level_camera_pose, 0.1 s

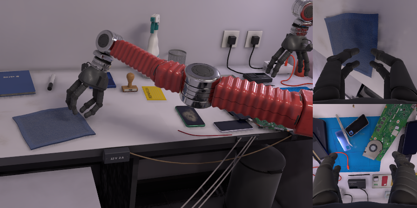R 548 451 1279, 0 100 0, -95 0 -31, 126, tips 18 -74 147, 18 74 147, -18 74 147, -18 -74 147. L -194 556 1025, -37 90 -25, 75 44 50, 26, tips 18 21 146, 18 -21 147, -18 -21 147, -18 21 147. Camera 1358, 4 45 89, 100 -10 0
R637613570500600500405500469126t500500500i500500500m500500500r500500500 L451639506463590475575544550026t500500500i500500500m500500500r500500500

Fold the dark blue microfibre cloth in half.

L451643506463590475575544550026
